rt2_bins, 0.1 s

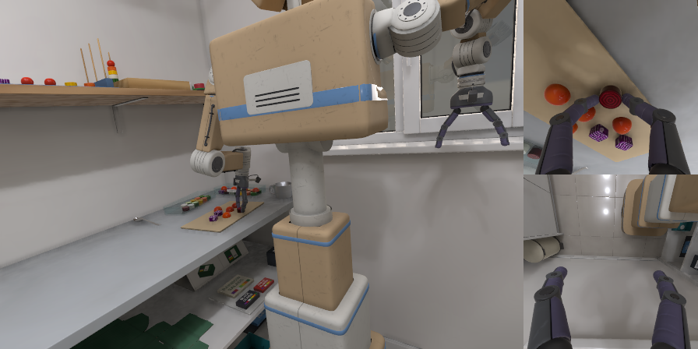R 248 -383 262, 0 0 -100, 0 100 0, 126, tips 0 -74 146, 0 74 147. L 162 421 27, -11 13 -99, -52 -86 -5, 32, tips 0 24 146, 0 -25 147. Base. Camera -714 -370 381, 79 59 -18, 58 -81 -12

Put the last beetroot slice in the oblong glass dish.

0 128 128 128 128 128 128 0 128 128 128 128 128 128 128 128 128 128 128 128 222 128 126 128 128 130 127 128 128 128
